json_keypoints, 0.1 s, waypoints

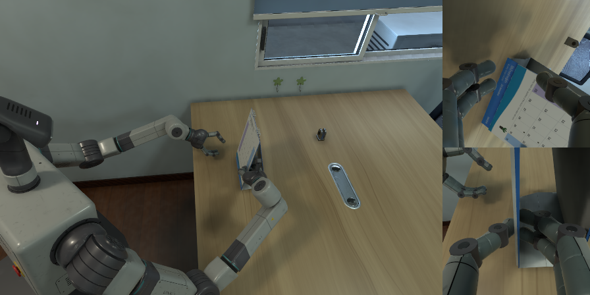R 707 -251 133, 54 68 -50, 71 -68 -15, 0, tips 0 -6 145, 12 9 147, -12 9 146. L 771 -46 74, 59 -55 -59, 62 -15 77, 45, tips 0 32 145, 12 -31 147, -12 -31 146. Camera 64 -637 1059, 53 43 -73, 63 -78 0
{"right": {"points": [641.8, -332.2, 192.4, 699.7, -244.1, 134.1, 714.0, -257.8, 131.1], "thumb": [0.0, -6.3, 145.4], "index": [11.5, 9.1, 146.7], "middle": [-11.5, 8.5, 146.0]}, "left": {"points": [700.1, 19.8, 144.7, 791.3, -51.4, 99.2, 750.7, -41.6, 49.1], "thumb": [0.0, 31.6, 145.2], "index": [11.5, -30.9, 146.6], "middle": [-11.5, -30.6, 146.4]}}

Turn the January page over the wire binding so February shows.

{"right": {"points": [650.3, -341.1, 192.5, 696.2, -246.3, 134.1, 712.7, -258.4, 131.1], "thumb": [0.0, 16.2, 131.9], "index": [11.5, -10.2, 137.6], "middle": [-11.5, -7.8, 138.2]}, "left": {"points": [701.8, 19.6, 145.2, 792.3, -51.8, 98.7, 751.3, -41.5, 48.9], "thumb": [0.0, 32.3, 145.5], "index": [11.5, -30.9, 146.5], "middle": [-11.5, -30.5, 146.4]}}
